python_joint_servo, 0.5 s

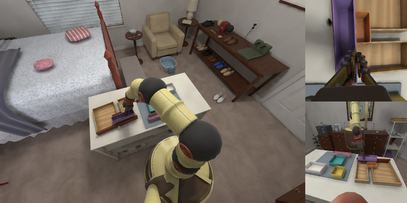R joints -13 7 74 64 34 27 -111, 581 199 115, 13 29 -95, 99 6 15, 2. Torso joints 406. Camera 42 164 1029, 50 -22 -84, -39 -92 0
arm.servo_j([-0.227, 0.131, 1.283, 1.125, 0.585, 0.471, -1.930])
arm.gripper.move(0.002)
torso.move(0.406)

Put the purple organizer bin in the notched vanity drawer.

arm.servo_j([-0.217, 0.242, 1.214, 1.077, 0.528, 0.567, -1.862])
arm.gripper.move(0.000)
